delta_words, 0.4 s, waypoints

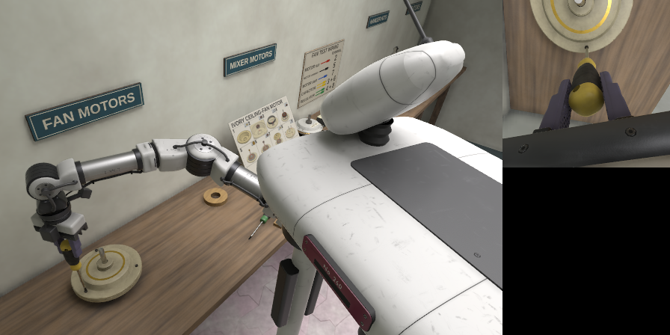R -435 689 587, -1 100 1, 97 1 -24, 33. Base. Camera 919, 3 57 82, 100 -5 0

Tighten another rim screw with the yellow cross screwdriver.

R up 4 ccw 44 close 10 B500500500
